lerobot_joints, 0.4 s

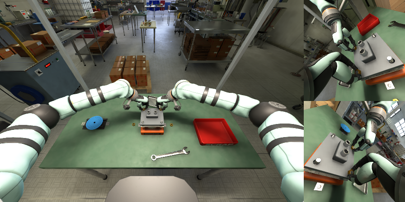R joints 68 46 -66 94 95 -58 9, 507 -56 120, 0 -1 -100, 42 91 -1, 4, tips 13 28 104, 13 52 105, 5 37 54. L joints 66 44 -62 92 98 -62 5, 506 49 121, -1 1 -100, -37 93 1, 4, tips 12 -27 104, 13 -51 105, 6 -37 55. Torso joints 290. Base. Head 0 42. Camera 119 -1 599, 69 0 -73, 0 -100 0
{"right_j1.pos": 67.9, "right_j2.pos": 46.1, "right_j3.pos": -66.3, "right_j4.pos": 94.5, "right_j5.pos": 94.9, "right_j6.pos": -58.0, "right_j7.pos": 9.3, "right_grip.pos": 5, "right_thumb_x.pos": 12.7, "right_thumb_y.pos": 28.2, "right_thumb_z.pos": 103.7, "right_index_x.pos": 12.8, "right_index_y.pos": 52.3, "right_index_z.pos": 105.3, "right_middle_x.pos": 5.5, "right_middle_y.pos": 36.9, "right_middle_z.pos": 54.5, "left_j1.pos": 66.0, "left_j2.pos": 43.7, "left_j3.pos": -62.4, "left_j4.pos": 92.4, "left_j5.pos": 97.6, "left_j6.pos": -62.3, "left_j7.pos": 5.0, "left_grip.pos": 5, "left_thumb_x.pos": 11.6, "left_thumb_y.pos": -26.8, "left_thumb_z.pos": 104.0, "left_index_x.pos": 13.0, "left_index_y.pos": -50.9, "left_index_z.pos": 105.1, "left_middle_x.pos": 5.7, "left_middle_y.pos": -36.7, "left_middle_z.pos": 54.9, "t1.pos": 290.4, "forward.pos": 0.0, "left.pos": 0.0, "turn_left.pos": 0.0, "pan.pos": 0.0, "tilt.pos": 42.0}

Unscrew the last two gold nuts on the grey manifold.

{"right_j1.pos": 71.1, "right_j2.pos": 34.4, "right_j3.pos": -61.5, "right_j4.pos": 69.1, "right_j5.pos": 134.6, "right_j6.pos": -89.6, "right_j7.pos": -46.2, "right_grip.pos": 0, "right_thumb_x.pos": 14.4, "right_thumb_y.pos": 41.4, "right_thumb_z.pos": 98.9, "right_index_x.pos": 14.9, "right_index_y.pos": 38.1, "right_index_z.pos": 100.2, "right_middle_x.pos": 5.5, "right_middle_y.pos": 37.4, "right_middle_z.pos": 52.9, "left_j1.pos": 66.5, "left_j2.pos": 42.2, "left_j3.pos": -65.8, "left_j4.pos": 104.9, "left_j5.pos": 66.0, "left_j6.pos": -79.8, "left_j7.pos": 78.3, "left_grip.pos": 0, "left_thumb_x.pos": 15.5, "left_thumb_y.pos": -40.4, "left_thumb_z.pos": 99.5, "left_index_x.pos": 15.1, "left_index_y.pos": -37.5, "left_index_z.pos": 100.3, "left_middle_x.pos": 5.7, "left_middle_y.pos": -37.2, "left_middle_z.pos": 53.3, "t1.pos": 289.6, "forward.pos": -0.1, "left.pos": 0.0, "turn_left.pos": 0.0, "pan.pos": 0.0, "tilt.pos": 42.0}
